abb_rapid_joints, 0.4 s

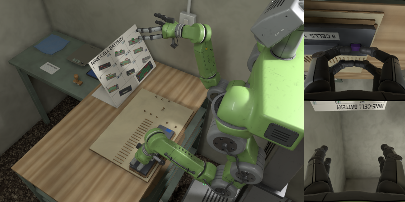R joints -4 -5 55 111 147 97 62, 611 -182 459, 98 0 -18, 0 100 0, 126, tips 18 -74 147, 18 74 147, -18 74 147, -18 -74 147. L joints 9 -33 34 118 142 121 42, 413 232 50, 36 0 -93, -1 100 0, 16, tips 18 18 130, 18 -14 130, -18 -7 128, -18 6 128. Torso joints 732. Base. Camera 51 703 1120, 35 -57 -75, -85 -52 0
T_ROB_R: MoveAbsJ [-3.6,-5.0,54.7,111.3,147.0,96.6,61.7], vmax, fine, tool0;
T_ROB_R: g_MoveTo 126.1;
T_ROB_R: Set_thumb [18.4,-73.8,146.7];
T_ROB_R: Set_index [18.4,73.7,146.7];
T_ROB_R: Set_middle [-18.4,73.7,146.7];
T_ROB_R: Set_ring [-18.4,-73.7,146.7];
T_ROB_L: MoveAbsJ [8.7,-32.9,34.4,117.5,142.0,120.5,41.7], vmax, fine, tool0;
T_ROB_L: g_MoveTo 16.1;
T_ROB_L: Set_thumb [18.4,18.0,130.0];
T_ROB_L: Set_index [18.4,-14.1,130.3];
T_ROB_L: Set_middle [-18.4,-6.7,127.6];
T_ROB_L: Set_ring [-18.4,6.3,127.6];
Set_torso [731.8];
Set_base [0.0,0.0,0.0];

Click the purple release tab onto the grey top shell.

T_ROB_R: MoveAbsJ [-3.7,-4.5,54.6,110.6,147.0,96.4,61.8], vmax, fine, tool0;
T_ROB_L: MoveAbsJ [8.6,-31.8,32.1,116.2,144.0,117.1,43.5], vmax, fine, tool0;
T_ROB_L: g_MoveTo 1.4;
T_ROB_L: Set_thumb [18.4,9.2,125.7];
T_ROB_L: Set_index [18.4,0.7,123.2];
T_ROB_L: Set_middle [-18.4,-0.7,123.6];
T_ROB_L: Set_ring [-18.4,0.3,123.8];
Set_torso [730.9];
Set_base [0.1,-0.1,0.0];
